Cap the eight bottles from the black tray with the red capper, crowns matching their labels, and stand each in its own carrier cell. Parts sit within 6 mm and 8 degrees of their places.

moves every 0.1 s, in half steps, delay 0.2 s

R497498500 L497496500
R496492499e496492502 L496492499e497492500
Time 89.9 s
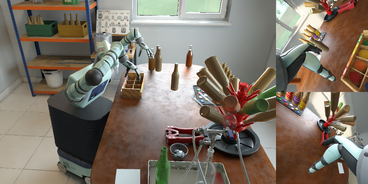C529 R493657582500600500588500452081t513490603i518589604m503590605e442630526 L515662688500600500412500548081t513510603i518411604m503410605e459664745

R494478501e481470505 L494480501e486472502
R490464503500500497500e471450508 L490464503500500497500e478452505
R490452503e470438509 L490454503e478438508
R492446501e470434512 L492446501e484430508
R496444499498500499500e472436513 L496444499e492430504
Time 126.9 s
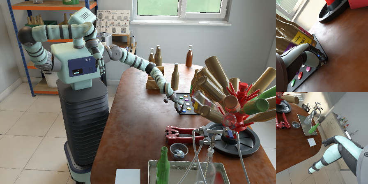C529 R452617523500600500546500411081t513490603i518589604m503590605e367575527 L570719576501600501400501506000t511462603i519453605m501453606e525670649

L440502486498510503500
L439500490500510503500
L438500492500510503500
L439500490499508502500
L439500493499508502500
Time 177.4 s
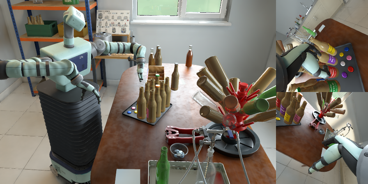C529 R440654507501600500597499476081t513490603i518589604m503590605e345604493 L505675601506600501495500600023t513485590i514436591m506464563e493646693

L493600509499514504500e476568501
L495594506499514504500e475566496
L495584503499512504500
L496564502500508503500
L496542502500506500500
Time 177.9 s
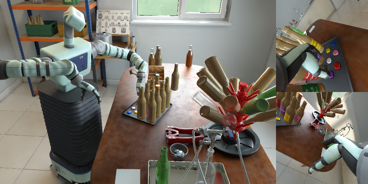C529 R440654507501600500597499476081t513490603i518589604m503590605e345604493 L503702603501600500509500600023t513485590i514436591m506464563e487662696

L499518502
hold
hold
hold
hold
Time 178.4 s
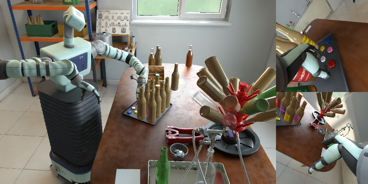C529 R440654507501600500597499476081t513490603i518589604m503590605e345604493 L502711603500600500513500599023t513485590i514436591m506464563e484668695

hold
L498496499
hold
hold
hold
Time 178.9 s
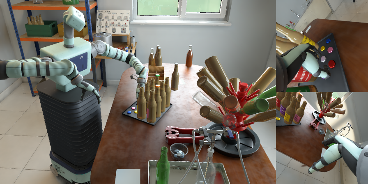C529 R440654507501600500597500476081t513490603i518589604m503590605e345604493 L503710603500600500512500599023t513485590i514436591m506464563e484668695

hold
hold
hold
L499512502
L496530502
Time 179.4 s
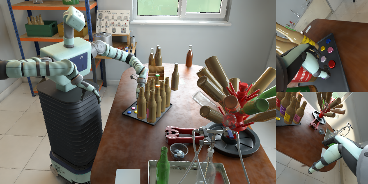C529 R440654507501600500597499476081t513490603i518589604m503590605e345604493 L502710603500600500512500599023t513485590i514436591m506464563e484668695

L496540502
L499544502
L499536502
L497524500
L497510500
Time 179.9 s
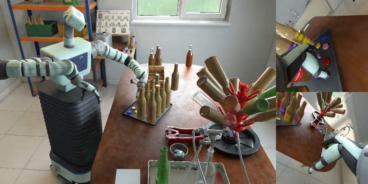C529 R440654507501600500597500476081t513490603i518589604m503590605e345604493 L502720603500600500512500599023t513485590i514436591m506464563e482673694

hold
hold
hold
hold
L499498502
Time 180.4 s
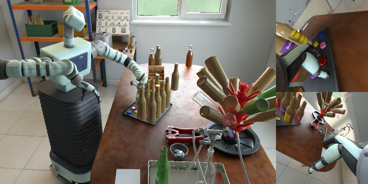C529 R440654507501600500597499476081t513490603i518589604m503590605e345604493 L502723603500600500512500599023t513485590i514436591m506464563e481675694

L499500502
hold
hold
Lt500498500i500502500
Lt500496500i500505500
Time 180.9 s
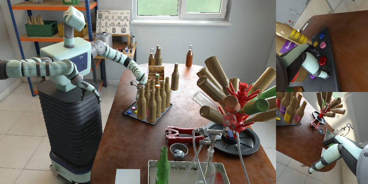C529 R440654507501600500597499476081t513490603i518589604m503590605e345604493 L502723603500600500512500599023t513485590i514436591m506464563e480675694

hold
Lt500497500i500505500
Li500504500
Lt501498500i501504500
Lt501499500i500500501
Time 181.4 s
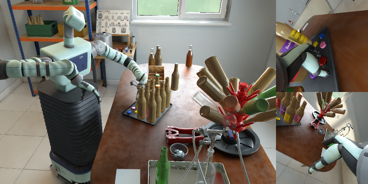C529 R440654507501600500597500476081t513490603i518589604m503590605e345604493 L502723603500600500512500599016t513481590i514442591m506464563e480675694

Lt500499500i500501500m500500499
L500500500t500496499i501504498m500500497
Lt500495498i501506497
Li501506498m500500497
Lt500493498i501508498m500500497
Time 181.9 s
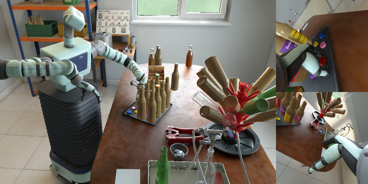C529 R440654507501600500597499476081t513490603i518589604m503590605e345604493 L502723603500600500512500599015t514481590i515443591m506464561e481675694

hold
Lm500500497
hold
hold
L499492502m500500498
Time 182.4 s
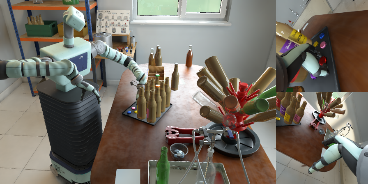C529 R440654507501600500597499476081t513490603i518589604m503590605e345604493 L502723603500600500512500599015t514480591i515443591m506464557e481675694

L497480500
L497466500
L499454502500498500500m500499498
L499438502500494500500
L500420500500490500500
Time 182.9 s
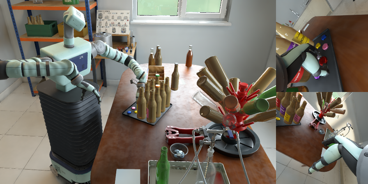C529 R440654507500600500597500476081t513490603i518589604m503590605e345604493 L502718603500600500512500599015t514480591i514443592m506463554e482673694

L501406498500488500500
L503398500499486502500
L503394500499486502500
L506394499502486501500e524444496
L508396496502486501500
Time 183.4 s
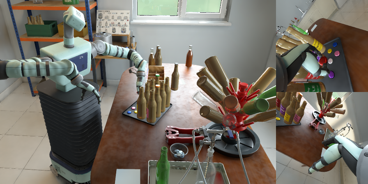C529 R440654507501600500597500476081t513490603i518589604m503590605e345604493 L503695603500600500501500600015t514480591i514443592m506463553e487660697

L511394496500486500500
L517394495500484500500
L523400493500484500500
L537408486500486500500
L552424480500486500500
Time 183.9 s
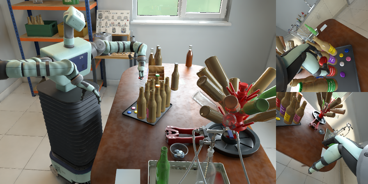C529 R440654507501600500597500476081t513490603i518589604m503590605e345604493 L507666602500600500487500599015t514480591i514443592m506463553e493643695

L565464475498486499500
L571500474498488499500
L553502481500490500500
L531490489
L514488496500498497500
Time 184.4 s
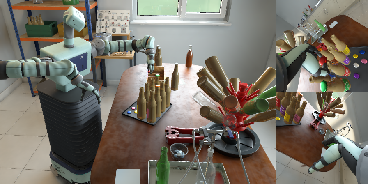C529 R440654507500600500597500476081t513490603i518589604m503590605e345604493 L523655595499600500475500597015t514480591i514443592m506463553e498636684

hold
hold
hold
hold
hold
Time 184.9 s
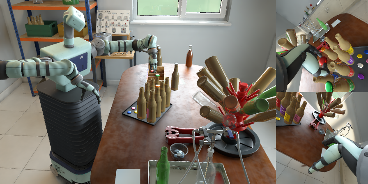C529 R440654507501600500597499476081t513490603i518589604m503590605e345604493 L526653594500600500473500596015t514480591i514443592m506463553e499636681

L496498502
L496500502
hold
hold
hold
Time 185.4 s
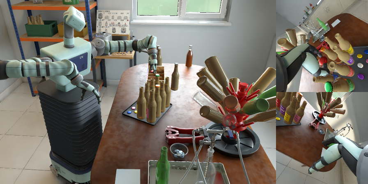C529 R440654507501600500597499476081t513490603i518589604m503590605e345604493 L526654594500600500473500596015t514480591i514443592m506463553e499636682

hold
hold
hold
L499506502
L498520503
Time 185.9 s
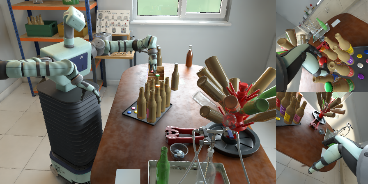C529 R440654507501600500597500476081t513490603i518589604m503590605e345604493 L526654594500600500473500596015t514480591i514443592m506463553e499636682

L498534503
L499542502
L499538502e496530502
L499530502e497528498
L499520502
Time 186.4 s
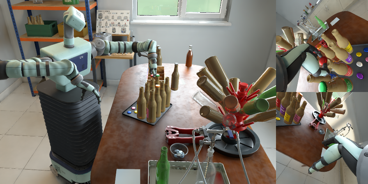C529 R440654507501600500597500476081t513490603i518589604m503590605e345604493 L526662594500600500473500596015t514480591i514443592m506463553e498640683

L496512502
L496506502
Lt500495498i501506498
Lt500498499i500502499
L500500500t500501500i500499500
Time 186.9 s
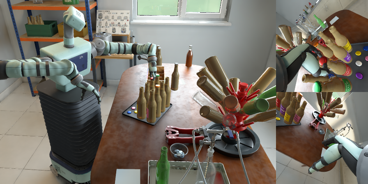C529 R440654507501600500597499476081t513490603i518589604m503590605e345604493 L525667594500600500473500596015t514480591i514443592m506463553e498644683

Lt500502500
Lt500503500i500497500
Lt500503500i500497500
Lt499504500i499494500m500500502
Lt499502500m500500505
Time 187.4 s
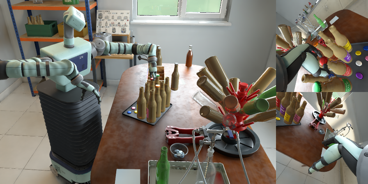C529 R440654507501600500597500476081t513490603i518589604m503590605e345604493 L526667594500600500473500596018t514482591i514441591m506463553e498644683

Li499497500m500502506
Lm500501506
Lm500500505
hold
hold
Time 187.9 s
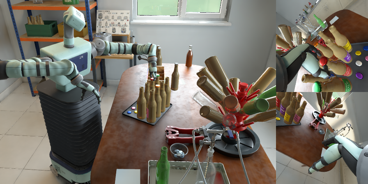C529 R440654507501600500597499476081t513490603i518589604m503590605e345604493 L526667594500600500473500596023t513485591i513436591m506464560e498644683

L498494503
hold
L497496500
hold
L499496502
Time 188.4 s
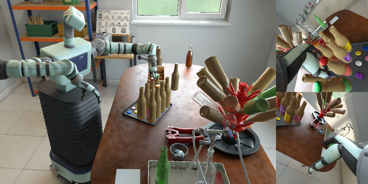C529 R440654507501600500597499476081t513490603i518589604m503590605e345604493 L526667595500600500473500596023t513485591i513436591m506463562e498644683

L499482502
L498466506
L490458525500504500500
L484458549500510497500
L476466575500514497500
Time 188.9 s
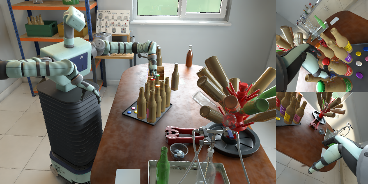C529 R440654507501600500597500476081t513490603i518589604m503590605e345604493 L525662595500600500473500596023t513485591i513436591m506463562e498642683

L470478593500518497500
L465492600500518497500
L462506597501518496500
L454528581501520496500e440482573
L451552556501520498500e450508557
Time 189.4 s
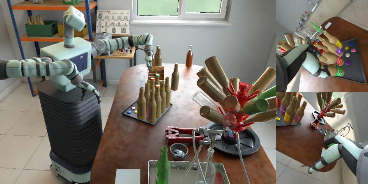C529 R440654508501600500597499476081t513490603i518589604m503590605e345604493 L518657618504600499488501599023t513485591i513436591m506463562e489634703

L458572515501520498500e480536522
L470584474501518496500e510562487
L480580448501518496500e526574464
L484578436500520497500
L488572432500520497500
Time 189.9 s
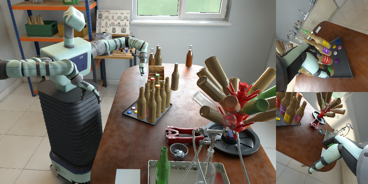C529 R440654507501600500597499476081t513490603i518589604m503590605e345604493 L508675623508600498506501600023t513485591i513436591m506463562e480639714

L490570429499518494500
L494570427499518494500
L496570428499518494500
L497568436499516494500
L499564446498516496500
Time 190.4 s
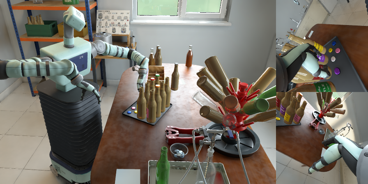C529 R440654507501600500597499476081t513490603i518589604m503590605e345604493 L506696603510599497524500597023t513485591i513436591m506463562e487660697

L498552463498512496500
L498536483500506497500
L498518496
hold
hold
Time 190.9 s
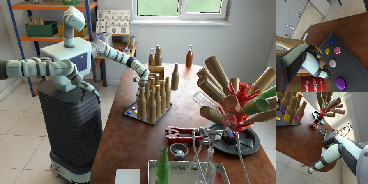C529 R440654507501600500597499476081t513490603i518589604m503590605e345604493 L506710592513599495535500594023t513485591i513436591m506463562e487671684

hold
hold
hold
L500496503
hold
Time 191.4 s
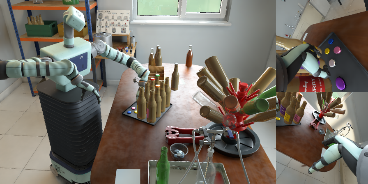C529 R440654507501600500597500476081t513490603i518589604m503590605e345604493 L506711592513599495535500594023t513485591i513436591m506463562e487672683

hold
L500496500
hold
L499496502500502500500
hold
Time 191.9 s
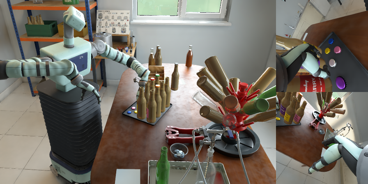C529 R440654507501600500597499476081t513490603i518589604m503590605e345604493 L506710592513599495535500594023t513485591i513436591m506463562e487672683

hold
L497498500
hold
hold
hold
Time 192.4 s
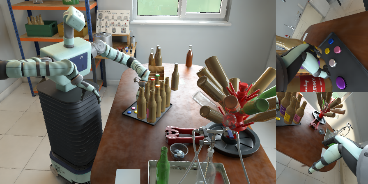C529 R440654507501600500597499476081t513490603i518589604m503590605e345604493 L506710592513599495535500594023t513485591i513436591m506463562e487672683

L499512502
L500528500e488524493
L498540499
L497544500
L499536502
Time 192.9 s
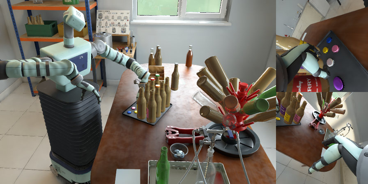C529 R440654507501600500597500476081t513490603i518589604m503590605e345604493 L506715592512599495535500594023t513485591i513436591m506463562e486674683

L499522502
L497510500
hold
hold
L499496502
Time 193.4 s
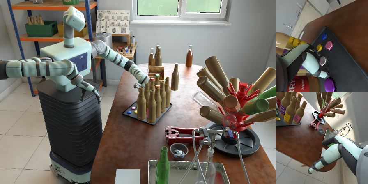C529 R440654507501600500597499476081t513490603i518589604m503590605e345604493 L506723592513599495535500594023t513485591i513436591m506463562e483678682

hold
L499498502
L499500502
hold
hold
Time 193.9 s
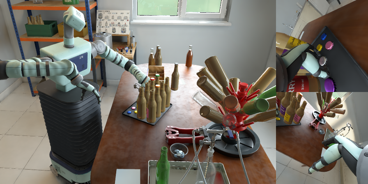C529 R440654507501600500597499476081t513490603i518589604m503590605e345604493 L506723592513599495535500594023t513485591i513436591m506463562e483678682

Lt501495499i501505500
hold
hold
Lt500498500i500505500
Lt500498500
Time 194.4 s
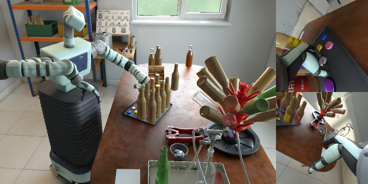C529 R440654507501600500597499476081t513490603i518589604m503590605e345604493 L506723592513599495535500594017t514481590i514440591m506463562e483679682

L500500500t500502500i500501500
Lt500498499i500503499m500500499
Lt501495498i501505498m500500497
L500500503t501494498
L500502503t501493498i501507498m500500497
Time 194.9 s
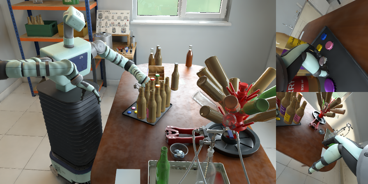C529 R440654507501600500597499476081t513490603i518589604m503590605e345604493 L506723592513599495535500594017t514482590i514442591m506463562e483679682

L499502502m500500497
hold
Lm500500497
hold
hold
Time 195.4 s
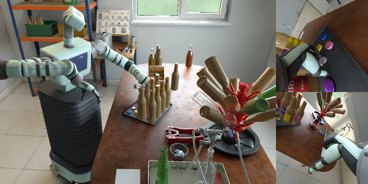C529 R440654507501600500597499476081t513490603i518589604m503590605e345604493 L506723592513599495535500594016t514481590i514441591m506463557e483679682

L499492502m500500498
L499480502
L500464503498498499500
L502450507498496499500t500493498m500499499
L507434521500492500500
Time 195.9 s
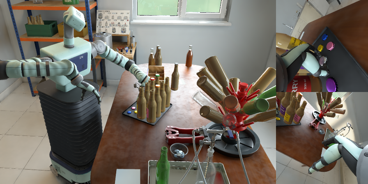C529 R440654507500600500597500476081t513490603i518589604m503590605e345604493 L506720592513599495535500594016t514481591i514441591m506463554e484678682

L511418534500488500500
L518412545500486500500
L524410554500484500500
L528408558500484500500
L528410558502484501500
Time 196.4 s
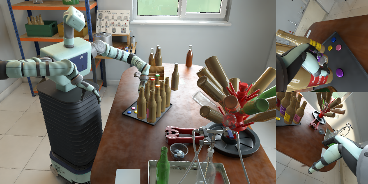C529 R440654507501600500597499476081t513490603i518589604m503590605e345604493 L510700600514599496525500597017t514481591i514442591m506462553e488667690

L529410556502484501500e497440539
L532410556500484500500
L534410554500484500500
L536408551500484500500
L539408544500484500500
